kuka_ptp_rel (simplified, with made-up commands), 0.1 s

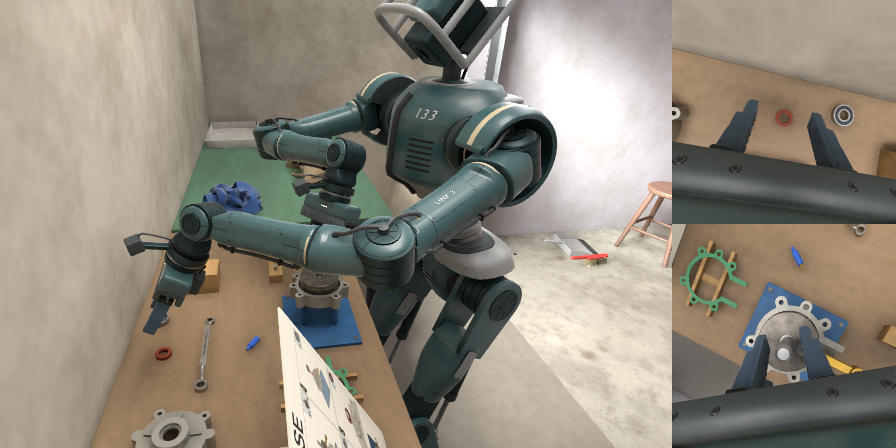R joints 78 6 -85 114 -122 93 78, 357 86 157, 34 17 -92, 45 -89 0, 34. L joints 73 19 -76 66 -125 65 37, 667 91 108, 50 -12 -86, -21 -98 2, 56. Torso joints 418. Base. Camera 606 782 598, -34 -83 -44, -93 37 2

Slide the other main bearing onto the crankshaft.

R: PTP_REL {A1 1.43, A2 1.07, A3 2.16, A4 1.13, A5 2.34, A6 1.38, A7 -0.45}
R: GRIP(18.1)
L: PTP_REL {A1 -0.50, A2 -3.03, A3 -0.74, A4 -2.59, A5 -0.84, A6 -1.82, A7 -1.20}
